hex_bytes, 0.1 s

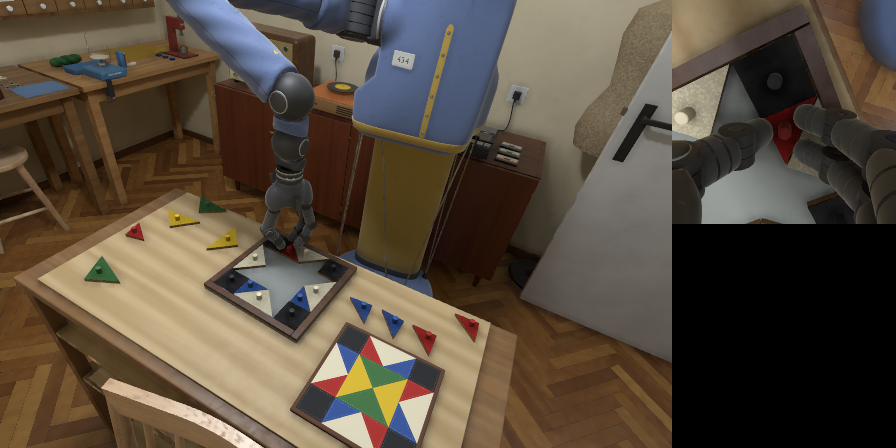R -63 603 717, 0 100 0, 86 0 51, 16, tips 0 -20 177, 15 17 178, -15 19 178. Base. Camera 663, 6 60 80, 100 -9 0

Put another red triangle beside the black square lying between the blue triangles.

7B781C79D7FC7FD7E3E37800800800800800800800800800800800800
